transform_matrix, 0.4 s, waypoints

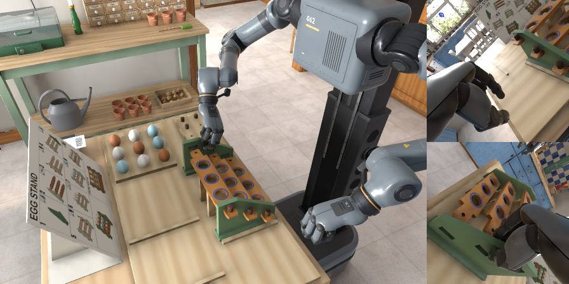R 489 -76 119, 33 -3 -94, 7 100 -1, 8, tips 17 33 123, 24 57 125, 6 57 124, -13 41 60. L 431 389 154, 13 -3 -99, -94 32 -13, 10, tips 17 -27 123, 25 -64 125, 6 -44 75, -13 -40 66. Base. Camera 840 681 812, -34 -69 -63, -89 45 -2
right matrix: -0.940 0.068 0.334 0.489 0.062 0.998 -0.029 -0.076 -0.335 -0.007 -0.942 0.119; gripper: 0.008; thumb: 0.017 0.033 0.123; index: 0.024 0.057 0.125; middle: 0.006 0.057 0.124; ring: -0.013 0.041 0.060
left matrix: -0.327 -0.937 0.126 0.431 -0.945 0.325 -0.035 0.389 -0.008 -0.130 -0.991 0.154; gripper: 0.010; thumb: 0.017 -0.027 0.123; index: 0.025 -0.064 0.125; middle: 0.006 -0.044 0.075; ring: -0.013 -0.040 0.066
base: 0.000 0.000 0.000

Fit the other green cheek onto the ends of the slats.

right matrix: -0.939 0.074 0.337 0.489 0.065 0.997 -0.037 -0.071 -0.339 -0.013 -0.941 0.121; gripper: 0.000; thumb: 0.022 0.065 0.108; index: 0.022 0.039 0.117; middle: 0.006 0.042 0.116; ring: -0.013 0.042 0.058
left matrix: -0.327 -0.937 0.126 0.431 -0.945 0.325 -0.035 0.389 -0.008 -0.131 -0.991 0.154; thumb: 0.018 -0.027 0.123; index: 0.025 -0.065 0.125; ring: -0.013 -0.040 0.067
